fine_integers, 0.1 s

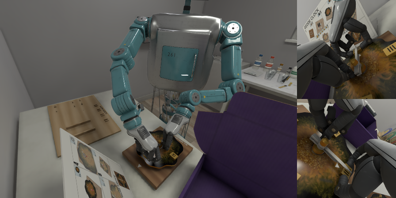R 619 -49 838, 4 2 -100, 49 87 4, 12, tips 18 28 106, 18 65 107, 6 45 63. L 563 11 854, 28 -11 -95, -91 27 -30, 0, tips 9 -49 121, 19 -44 123, 7 -44 67. Base. Camera 953 16 1288, -85 -18 -50, -24 97 5
61876,-4940,83822,7815,30077,437,1211,1769,2792,10555,1819,6522,10657,627,4484,6263,56253,1136,85416,-17572,23707,-3910,0,878,-4933,12062,1949,-4408,12332,662,-4359,6678,0,0,0

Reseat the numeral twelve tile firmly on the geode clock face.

61791,-5143,82319,7841,30171,277,0,1889,4614,9797,2082,4806,9807,627,4486,6253,56223,1483,83902,-17672,23780,-3545,0,1477,-4783,12199,1936,-4140,12215,663,-4350,6700,1,-9,4
